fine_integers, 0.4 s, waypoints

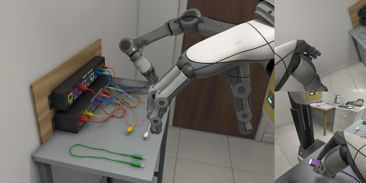R 512 -442 71, -53 -20 -82, -36 93 0, 6, tips 16 34 134, 17 63 135, 7 48 68, -11 47 60. L 463 402 397, 0 0 -100, -100 0 0, 104, tips 9 10 133, 25 -112 135, 6 -113 135, -11 -113 131. Base. Camera 535 696 585, 6 -89 -46, -100 -8 4
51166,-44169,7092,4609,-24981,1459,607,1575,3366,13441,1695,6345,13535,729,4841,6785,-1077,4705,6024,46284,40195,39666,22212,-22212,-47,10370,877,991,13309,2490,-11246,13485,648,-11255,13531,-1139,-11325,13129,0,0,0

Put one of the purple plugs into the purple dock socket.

54444,-38167,9910,10223,-23478,3194,0,1575,4766,13041,1885,4992,13069,723,4819,6752,-1076,4713,6027,46256,40248,39651,22210,-22210,-19,10370,877,990,13309,2492,-11246,13485,648,-11255,13531,-1140,-11325,13129,6,-5,-2
